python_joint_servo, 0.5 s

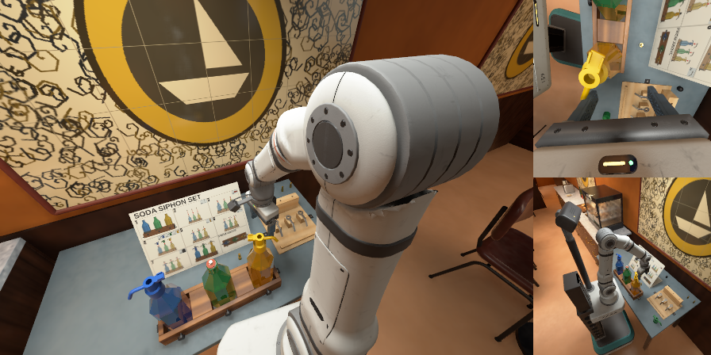R joints -5 2 136 0 42 -104, 390 29 1035, 1 0 -100, 94 34 1, 84. Torso joints 538. Base. Camera 5 126 1578, 73 -21 -65, -28 -96 0
arm.servo_j([-0.090, 0.034, 2.369, -0.003, 0.727, -1.823])
arm.gripper.move(0.084)
torso.move(0.538)
base.move(0.000, 0.000, 0.000)

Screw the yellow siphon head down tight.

arm.servo_j([-0.243, -0.054, 2.473, -0.010, 0.715, -1.666])
arm.gripper.move(0.085)
